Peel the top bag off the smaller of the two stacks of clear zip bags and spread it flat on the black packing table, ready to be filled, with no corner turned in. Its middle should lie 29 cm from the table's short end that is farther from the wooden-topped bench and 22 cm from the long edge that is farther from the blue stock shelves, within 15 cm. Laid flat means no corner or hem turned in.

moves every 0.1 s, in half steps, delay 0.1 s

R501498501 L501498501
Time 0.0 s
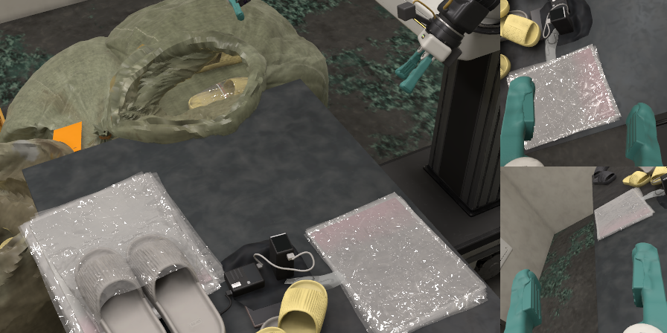C543 R495727623552510415417528453072e519661676 L559710525440576476507534594072e616628599

L501508499503496503500
L499522493506490508500
L494540489509482514500
L491554486513476518500
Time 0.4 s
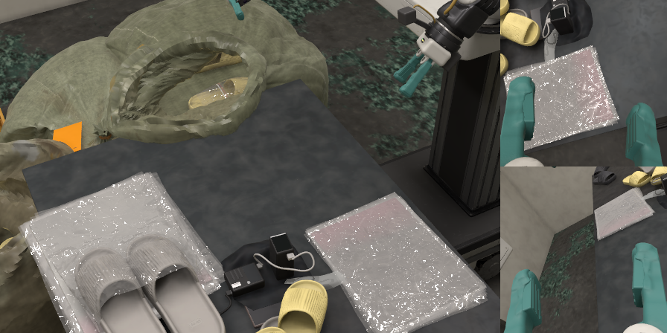C543 R495727623552510415417528453072e519661676 L559712524439575476502532595072e615628597

L491562483516474521500
L493566482516472521500
L493566482516470521500
L493566482516470521500
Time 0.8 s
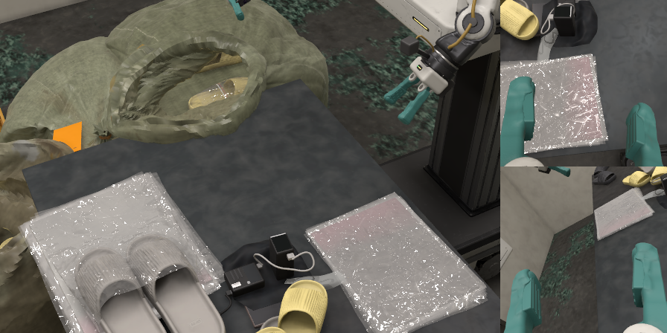C543 R495727623552510415417528453072e519661676 L557724521434570472482521596072e611629586

L493564482514470523500
L491564480514472523500
L493558484513474521500
L494548486511478517500
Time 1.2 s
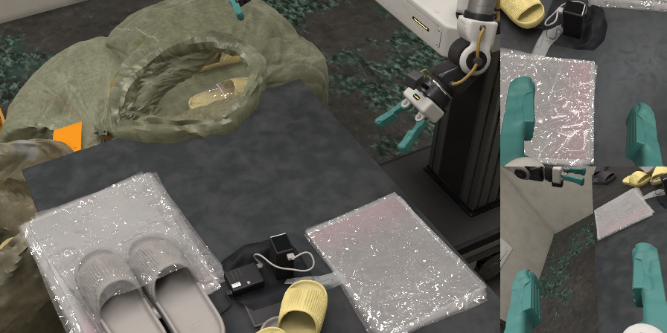C543 R495727623552510415417528453072e519661676 L555737517430563467463507592072e606635572

L497532492507484513500
hold
hold
hold
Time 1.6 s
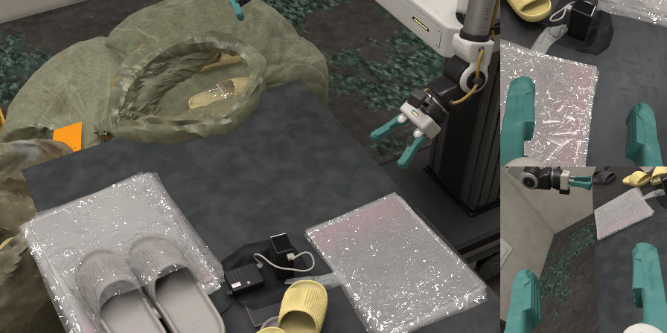C543 R495727622552510415417528453072e519661676 L554743516429560463454500589072e603639564

hold
hold
hold
L501496501
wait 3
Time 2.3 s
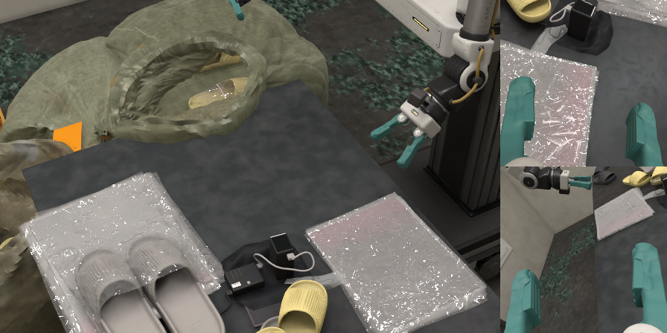C543 R495727623552510415417528453072e519661676 L554742516429560463454500589072e603639564

L487528501504500496460
L473558499506500492460
L465586499507498487460e439554453
L465596496507498487500e417564465
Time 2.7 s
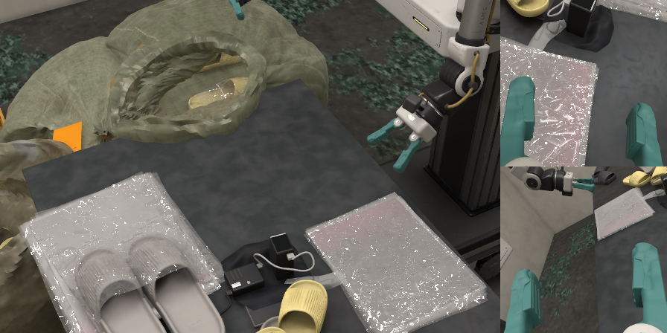C543 R495727623552510415417528453072e519661676 L552747516430562465454500589072e600642561

L469604500507498484468e401572477
L472606500507498484500e394580490
L480606500507498484500e398586500
L486602500506498486500e405590510
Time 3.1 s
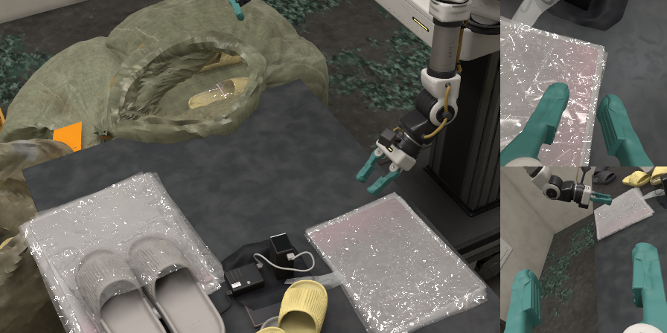C543 R495727622552510415417528453072e519661676 L545766515437570467454499589024e584655555

L493590501504498490500e422584513
L496570501e443570511
L500548500500498497500e466554506
L501530501
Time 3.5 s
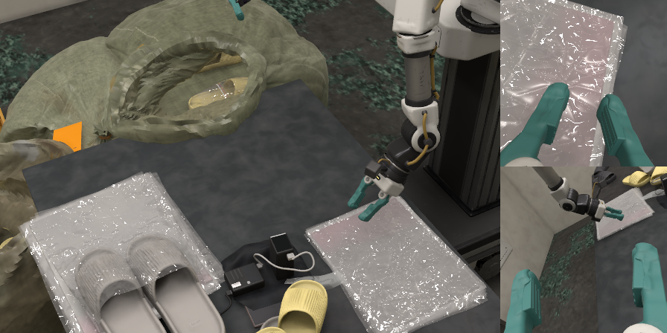C543 R495727623552510415417528453072e519661676 L543784515441575470453499588024e569671557

L501514501
hold
hold
hold
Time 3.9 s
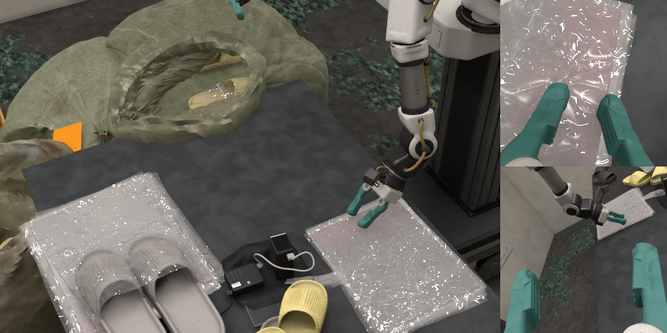C543 R495727623552510415417528453072e519661676 L543787515442575469453500588024e567675557

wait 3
L503504500500500500490
L503504500500500500490
L503504500500500500490
hold
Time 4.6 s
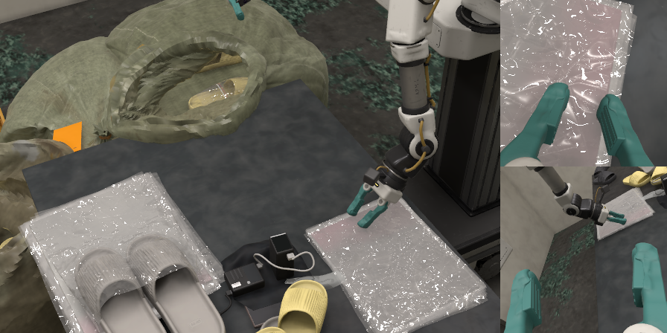C543 R495727623552510415417528453072e519661676 L543787515442575469453500588023e567675557

L501504501501500499491
L501502501501500499493
L500502500501500499493
L501502499500500500493
